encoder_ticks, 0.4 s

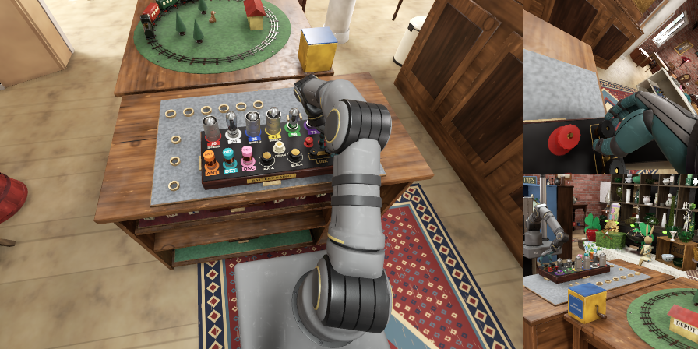R joints 15 54 13 69 143 -87 -36, 496 -144 87, 0 0 -100, -73 -68 0, 32, tips 12 16 105, 18 62 106, 3 60 105. Torso joints 520. Base. Head -9 56. Camera 10 148 725, 55 -8 -83, -15 -99 0
2222,2664,2199,2837,3674,1060,1643,32,12,16,105,18,62,106,3,60,105,520,0,0,2048,1950,2687

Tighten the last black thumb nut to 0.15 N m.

2223,2665,2199,2834,3673,1059,1639,32,12,17,105,18,62,106,3,61,105,520,0,0,2048,1950,2687
